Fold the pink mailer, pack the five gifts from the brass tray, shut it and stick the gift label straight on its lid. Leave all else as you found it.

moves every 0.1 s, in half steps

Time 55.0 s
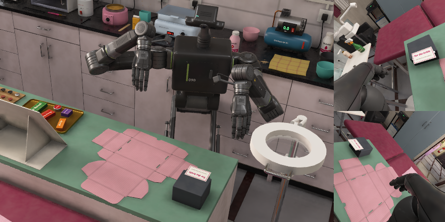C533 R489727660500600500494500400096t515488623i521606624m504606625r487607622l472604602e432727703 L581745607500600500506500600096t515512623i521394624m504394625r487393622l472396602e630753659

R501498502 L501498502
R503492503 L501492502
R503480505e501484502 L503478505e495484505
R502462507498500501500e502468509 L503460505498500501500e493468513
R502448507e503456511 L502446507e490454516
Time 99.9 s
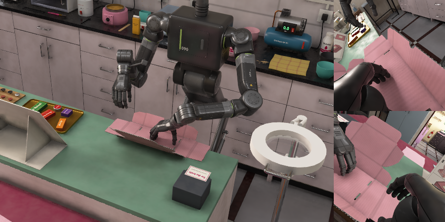C533 R466771686519598490472496404052t515513624i521580625m504580625r488580621l472582609e474781769 L514795650502600505589501454079t515499625i521404625m504406624r487403621l472403606e605747659

R441506443516508494500
R443516417
R447520403 L506516500
R448520401
R446520399
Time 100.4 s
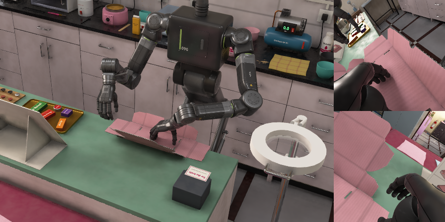C533 R452775665521598495470502405052t515513624i521580625m504580625r488580621l472582609e465774753 L514795650502600505589501454079t515499625i521403625m504406624r487403621l472403606e605747659

R454516415
R474510450 Lm500497501
hold
hold
hold
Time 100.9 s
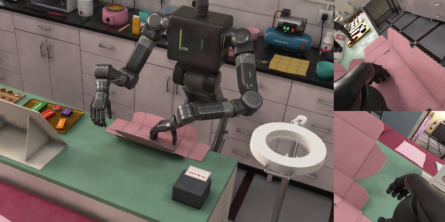C533 R447777656520598495470501405052t515513624i521580625m504580625r488580621l472582609e463770745 L514795650502600505589501454079t515499625i521403625m504406624r487403621l472403606e605747659

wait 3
R503500497
hold
hold
R500498500
hold
R500500500
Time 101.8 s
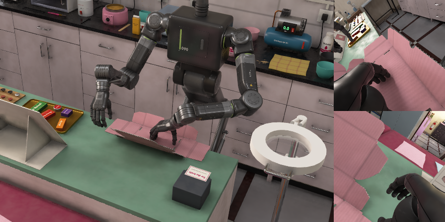C533 R447777656520598494470501405052t515513624i521580625m504580625r488580621l472582609e463770745 L514795650502600506589501454079t515499625i521403625m504406624r487403621l472403606e605747659

R507520496500498500500
R515544490500494500500e519512505
R520560487500492500500
R520560487499492502500
R532552490e507512519
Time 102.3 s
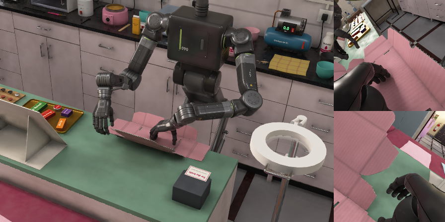C533 R450788654520598495475501403052t515513624i521580625m504580625r488580621l472582609e467772747 L514795650502600506589501454079t515499625i521403625m504406624r487403621l472403606e605747659

R547538496500498500500e505512522
R549514519e506514531
R543492542
R541476550
R546474545
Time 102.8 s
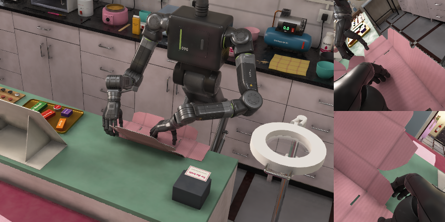C533 R461790660520598495475500403053t515513624i521582625m504580625r488580621l472582609e469776755 L514795650502600506589501454079t515499625i521403625m504406624r487403621l472403606e605747659

R559478528
R566484507e516508502
R568492485i501499500e503498488
R563498467i501499500e494492478
R552508454500498500500e488486468
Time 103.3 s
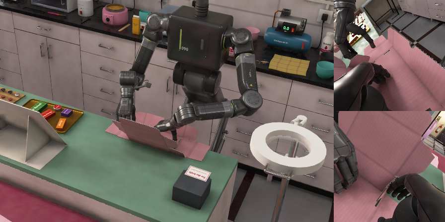C533 R476787661520598495475500403052t515513624i521580625m504580625r488580621l472582609e471777755 L514795650502600506589501454079t515499625i521403625m504406624r487403621l472403606e605747659

R539514446e487484463
R516502469e475482479
R499482504e469486500
R488458530
R485446540i500502500
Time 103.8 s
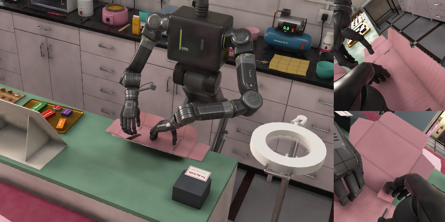C533 R480785657520598495476500403052t515513624i521579625m504580625r488580621l472582609e466774752 L514795650502600506589501454079t515499625i521403625m504406624r487403621l472403606e605747659

R482436543
R482436545
R482456559
R483486578
R482508592
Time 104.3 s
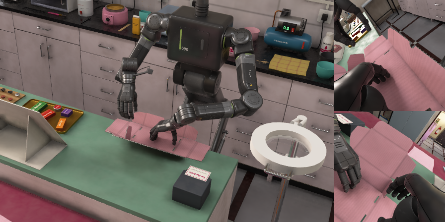C533 R476773671520598495476500403053t515513624i521581625m504580625r488580621l472582609e460773759 L514795650502600506589501454079t515499625i521403625m504406624r487403621l472403606e605747659

R484516593
R487538579
R492564560
R508570531
R525558500
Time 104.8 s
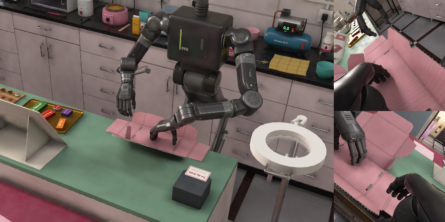C533 R473784689520598495476500403053t515513624i521581625m504580625r488580621l472582609e461775783 L514795650502600505589501454079t515499625i521403625m504406624r487403621l472403606e605747659

R522536473
R505518456
R490502446
R485494440
R496492439
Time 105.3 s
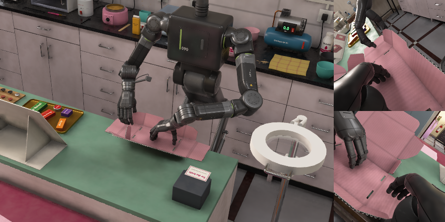C533 R474789679520598495476500403054t515512624i521581625m504580625r488580621l472582609e463776775 L514795650502600505589501454079t515499625i521403625m504406624r487403621l472403606e605747659

R510492440t501502500
R528494448
R543496456t501503500
R554498469t501503501
R560500483
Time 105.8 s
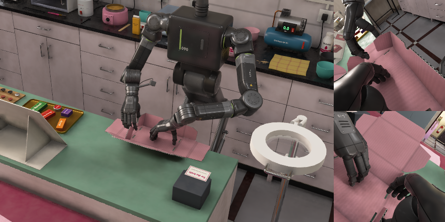C533 R482788667520598495476500403053t514513624i522581625m503580625r488580621l472582609e467777762 L514795650502600506589501454079t515499625i521403625m504406624r487403621l472403606e605747659

R562504500
R557506513t502502500i499499500m501500500
R523490506
R482462491t502500500
R452430485t502499500
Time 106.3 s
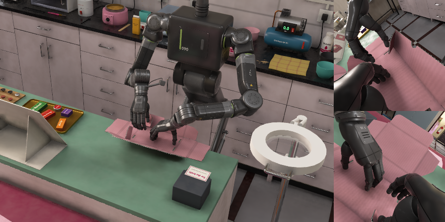C533 R490785667520598495476500403050t515516625i521580625m504581625r488580621l472582609e471778759 L514795650502600505589501454079t515499625i521403625m504406624r487403621l472403606e605747659

R445412489t501498500
R460430496t500498500
R484468498t499498500
R498494499
hold
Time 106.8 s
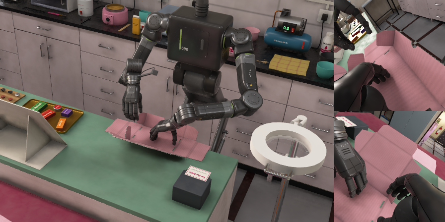C533 R482773666520598495476500403052t516513625i521580625m504581625r488580621l472582609e465774752 L514795650502600506589501454079t515499625i521403625m504406624r487403621l472403606e605747659

hold
hold
hold
R491498510494486500500
R482498520485472500500
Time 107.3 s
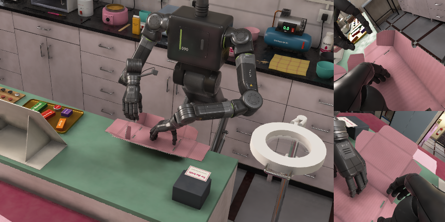C533 R482773666520598495479499402052t515513625i521580625m504581625r488580621l472582609e464774754 L514795650502600506589501454079t515499625i521403625m504406624r487403621l472403606e605747659

R475498524482466499500
R477498525482466499500
R477498525482466499500
R479500525484466500500
R477500525484464500500e479492546
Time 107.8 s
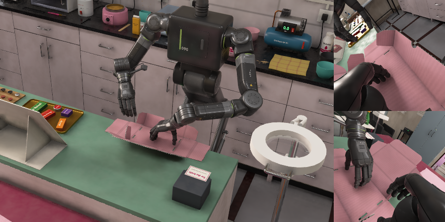C533 R476772673523596486509483402052t515513625i521580625m504581625r488580621l472582609e457773768 L514795650502600506589501454079t515499625i521403625m504406624r487403621l472403606e605747659

R477498525482464499500
R477498525482466499500
R477500525482466499500
R477500525482466499500
R477500523484466500500
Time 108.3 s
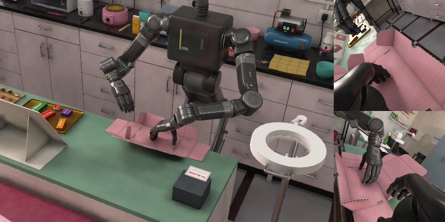C533 R470772679529593478538468413052t515513625i521580625m504581625r488580621l472582609e452770778 L514795650502600506589501454079t515499625i521403625m504406624r487403621l472403606e605747659

R477498523484464500500
R477498523484464500500
R477498523482466499500
R477500523481466501500
R477500523481464501500
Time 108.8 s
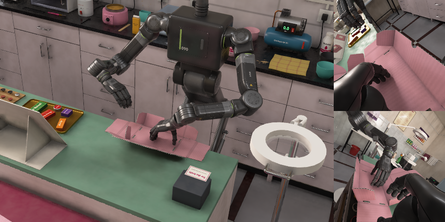C533 R464772685537589473561455435052t515513625i521580625m504581625r488580621l472582609e449767780 L514795650502600506589501454079t515499625i521403625m504406624r487403621l472403606e605747659

R475502522484466500500
R469526523490476499500
R461556523494486500500
R464578517
R474584512
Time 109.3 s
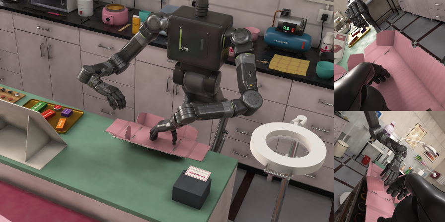C533 R456781691542586472572450452052t515513625i521580625m504581625r488580621l472582609e449767780 L514795650502600506589501454079t515499625i521403625m504406624r487403621l472403606e605747659

R491586504
R505580497
R523548490
R536518483
R542500480
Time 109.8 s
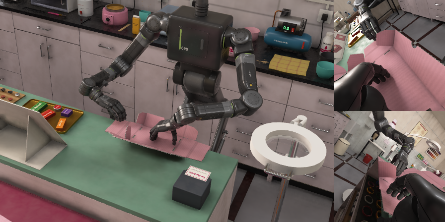C533 R458797690542587472572450452052t515513625i521580625m504581625r488580621l472582609e453770780 L514795650502600506589501454079t515499625i521403625m504406624r487403621l472403606e605747659

R541494480
R531468483
R518438486
R515422481t500505500
R517422474t500506500
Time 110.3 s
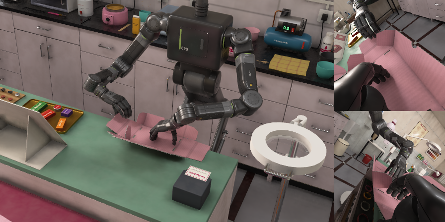C533 R464787686541587472572450451056t515509625i521580625m504581625r488580621l472582609e453770778 L514795650502600506589501454080t515500625i521403625m504407624r487403621l472403606e605747659

R524426465t499506499
R527430460t499505499
R533438455
R538446452t499503500
R546454450
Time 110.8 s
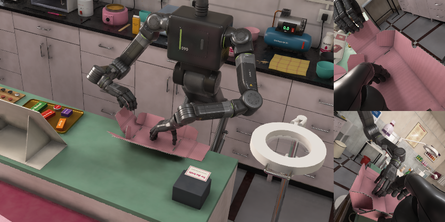C533 R472771677541587473572450452051t515514624i521580625m504581625r488580621l472582609e451768767 L514795650502600506589501454079t515500625i521403625m504407624r487403621l472403606e605747659

R555462448
R560472452
R566482455
R569492458
R568500462t499501500
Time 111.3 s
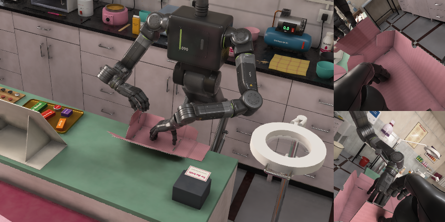C533 R487765665541587473572450452051t515514624i521580625m504581625r488580621l472582609e454768755 L514795650502600506589501454079t515499625i521403625m504407624r487403621l472403606e605747659

R544498476
R510490494
R465478516e486494507
R430468531e471486517
R407470539t501501500
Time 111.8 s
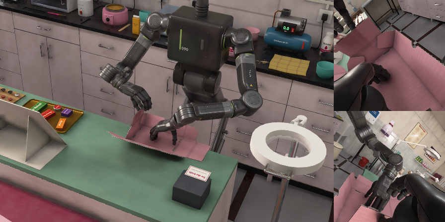C533 R485761665541587472572450452051t514514624i521580625m504581625r488580621l472582609e454767754 L514795650502600506589501454079t515499625i521403625m504406624r487403621l472403606e605747659

R402476540
R402482540t501500500
R409484538t500499500
R442490524
R477496508t500499500
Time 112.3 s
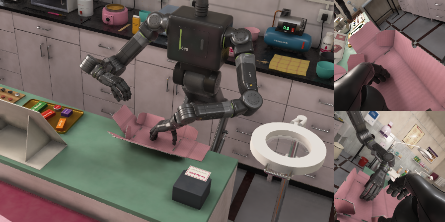C533 R463757674542586472572450452051t515514624i521580625m504581625r488580621l472582609e445762761 L514795650502600506589501454079t515499625i521403625m504407624r487403621l472403606e605747659

hold
hold
R515504491504498507500t500497500i500503500m500502500r500503500l500503500 L503488497502494499500
R526510486509494515500 L506458491501488498500t500503500
R535510484511492520500t500495500i500505500m500504500r500505500l500505500 L525430484498478501500i500501500
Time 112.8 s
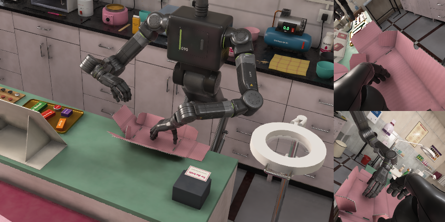C533 R465758673538589475575455452055t515512624i521582625m504582625r488582621l472585609e444761759 L514792649502600506590501457083t515502624i521403625m504404625r487403621l472403606e606746658

R534510488511492520500t500498500i500502500m500502500r500502500l500502500 L552418476493470502500t500497500i500503500m500503500r500503500l500502501
R534510490511492522500t500495500i500505500m500505500r500505500l501503500 L573416474493464502500i500502500m500501500r500504500l500503501
R534512488509494521500t500498500i500502500m500502500r500502500l500501500 L578420473493462502500t500487501i500506501m500504500r500505500l500504502
R533512486509494519500t500494500i500505500m500506500r500505500l500505499 L563446473497462503500t500497500i500504500m500504500
R532514488511494520500t501498500i500501500m500502500r500502500l500501500 L546472475501460502500t500493500i500504500m500503500r500503500l500503501
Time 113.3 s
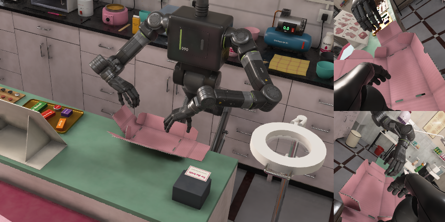C533 R472761670523596486584473453065t514507624i521587625m504587625r488587621l472590609e444758752 L529774642499600501599501486070t515494625i521409626m504407625r487408621l472406608e626738658

R530514487511492520500t501494500i500506500m500506500r500506500l500505498 L535490478506460502500t500502499i500499499m500502500e546486512
R530512487509492519500t500498500i500502500m500502500r500502500l500502499 L532496480508460502500i500499500r500503500l500503501
R532512488509492519500t500494500i500506500m500506500r500506500l500505498 L530500481507460504500t500495500i500504500m500504500
R534512488509494519500t500498500i500502500m500502500r500502500l500502499 L530500481507460504500t500498500i500503500m500502500r500502500l500502501
R537516487508494517500t500495500i500505500m500505500r500505500l500504498 L530498481508460502500t500496500r500502500
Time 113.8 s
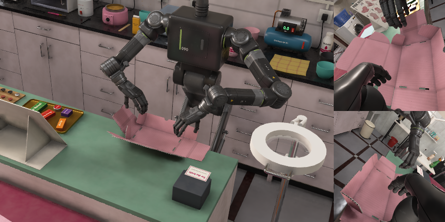C533 R480765667506600497590493457078t515500624i521594625m504594625r488594621l472595607e446755743 L537773637495600506598504521064t515491625i521412625m504411625r487411621l472410609e636736662

R539524486507496514500l500503499 L530498481508460502500t500490499i500505500m500504500r500503500l500503500
R546534483502498509500t500497500l500502499 L530500481508460502500t500501500i500501500m500501500l500502500
R553542479497498503500l500501500 L530500481506460502500t500494500i500505500m500503500r500503500l500502500
R557548480 L530498481505460503500t500504500i500502500m500503500l500501500
R551550480496500501500 L530498481507460504500t500501500r500503500l500503500
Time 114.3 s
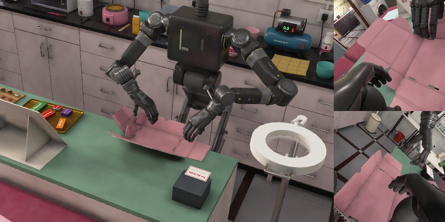C533 R491775662500600499592500460085t515497624i521597625m504597625r488597621l472598606e452757737 L545773631490599510584503554056t515486624i521417625m504414625r487415621l472414609e644735666

R532560488 L530498481508460502500t500499500i500501500m500501500l500502500
R511570497 L530500481508460502500t500492500i500503500m500501500r500503500l500502500
R499572504 L527498482506460502500t499500500i501500500
R499566504 L523498477506462502500t500493500i500505500m500503500l500501500
R499548504 L494504453504474501500t500503500i500501500m500503500
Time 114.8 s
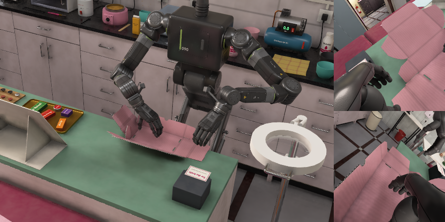C533 R496792660499600497591500459085t515497624i521597625m504597625r488597621l472598606e456763740 L552773626483598512560501580051t515484624i521419625m504417625r487419621l472417609e648734668

R499532502 L460512425
R498522501 L437516409
R498522501 L436520413m500501500
L457536458t500501500e447516482
L480554507e488518505
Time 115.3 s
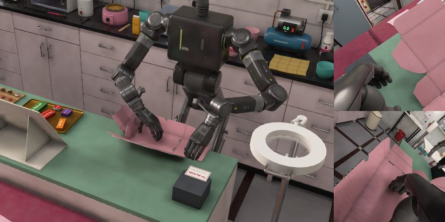C533 R496795660500600496591499460085t515496624i521596625m505596624r488597621l472598606e457764741 L540778608483598512556500583051t515486624i521420625m504419625r487419621l472417609e630740661

Rm499502501 L495566536
Rm498502501 L494562540
Rt499502501 L480552542
Rm498503502 L470536544
Ri501501500 L482510551
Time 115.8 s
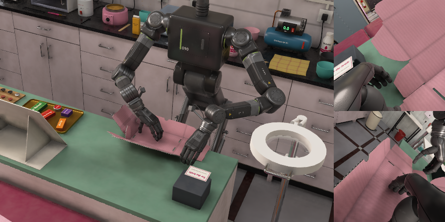C533 R496795660499600496591499460085t515496625i521596625m504595625r488597621l472598606e457764742 L537792618482598512556500583052t515486624i521420625m504420625r487419621l472417609e631746665

L504488557
R495522503m498504501 L509474560
R495522503t500502500 L496470561
Rm498505501 L474474557i501502500
L454482548i501502500
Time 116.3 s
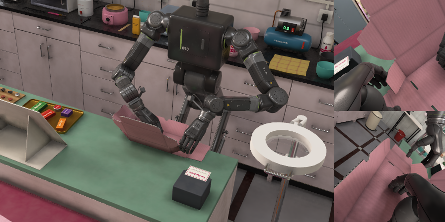C533 R496795660500600496592499460085t515496624i521597625m504595625r488597621l472598606e457764742 L536787632482598511556501583052t515486624i520419625m504420625r487419621l472417609e634747668

L439492535
Rt500503500m498506501 L430500521
L431512502e436518485
L436522491e439514488
L459516489i501499500
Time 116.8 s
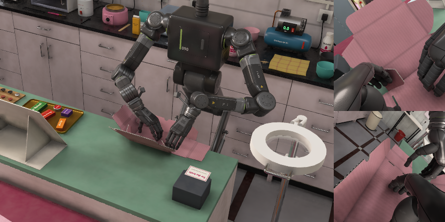C533 R496795660500600496592499460085t515497624i521597625m504596625r488597621l472598606e457764742 L521788637483598512556500583051t515486624i521422625m504420625r487419621l472417609e620752665

Rm499506501 L483508493
Li500498500
hold
L499500498i500497500
Rm498506501
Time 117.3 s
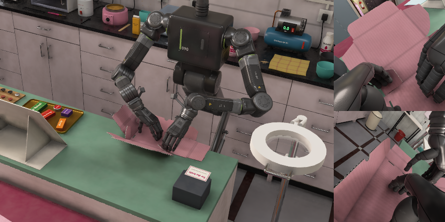C533 R496795660500600496592499460085t515497624i521597625m504597625r488597621l472598606e457764742 L519789636483598511556500583051t515486624i521421625m504420625r487419621l472417609e618753665

Li500497501
L497502495
L498502493
Rt501502501 Li499499500
hold
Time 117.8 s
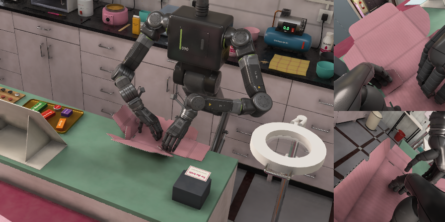C533 R496795660500600496592499460085t515497624i521597625m504597625r488597621l472598606e457764742 L518789636483598511556500583052t515486624i521419626m504420625r487419621l472417609e618753665

hold
Rt501501501 Li500500499
L502498499
L514484504
Ri500499500m499503500 L527468509
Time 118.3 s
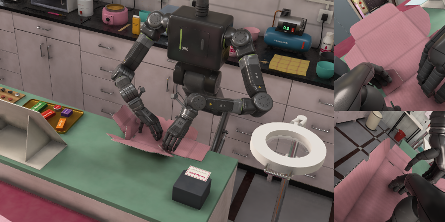C533 R496795660500600496592499460085t515497625i521597625m504597625r488597621l472598606e457764741 L520788636482598511556500583052t515486624i521419625m504420625r487419621l472417609e619752665

Rt500505500i499497500m500499500 L536452514
Rt500510501i499494501m500497500 L540444519
Rt500515501i500493501m500496500 L544438520
Rt500513501i500494501m500497501 L548442523i500501500
Rt500510501i500496501 L561466535
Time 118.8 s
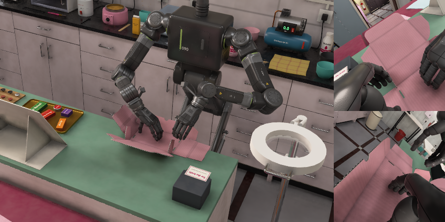C533 R496795660499600496591499460084t515497625i521596626m504596625r488597621l472598606e457764741 L530774641482598511556501583052t515486624i521419625m504420625r487419621l472417609e629746664

Rt500508501m500498501 L575494547
Rt500506501i500497501 L579510552
Rt500505501i500498500 L576522549e588466542
Rm500499501 L562548541
Rm500499500 L541570532
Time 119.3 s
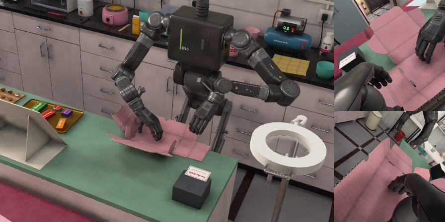C533 R496795660500600496591499459084t515496625i521595626m504596625r488597621l472598606e457764741 L549778653482598511556501583052t515486624i521420625m504420625r487419621l472417609e650740674

L506570524
Rt500505500 L478556513
Rt500504500i500499500 L463532490
L465514470
Ri499500500m500500501 L465498453
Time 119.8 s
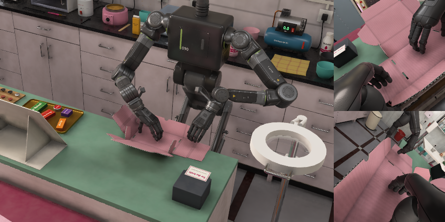C533 R496795660499600496591499459085t515496624i521596625m504596625r488597621l472598606e457764741 L546790654483598512556500583052t515487624i521420625m504420625r487419621l472417609e647746676

Rt500503501 L463492451
L456488457
Rt500502501 L446488469
Ri500501500 L439492488t501498500
Rt500502500 L436494506
